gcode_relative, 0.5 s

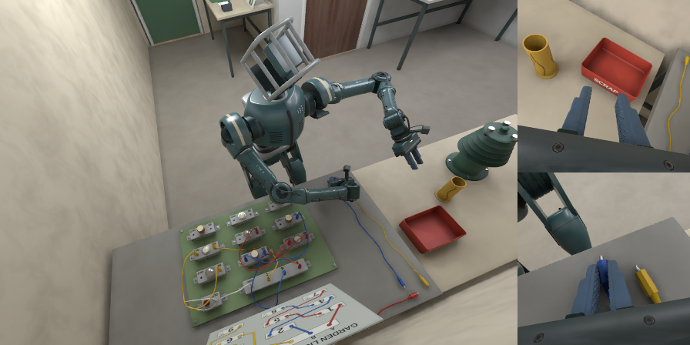R 307 157 19, -71 27 -65, 35 94 1, 12. L 511 381 204, 74 15 -65, 19 -98 0, 30. Base. Camera 738 -421 1005, -55 23 -80, 49 87 -9

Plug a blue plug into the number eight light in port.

T1 G91 G1 X10.4 Y-15.6 Z76.8 A13.6 B-24.8 C5.1 S0.4
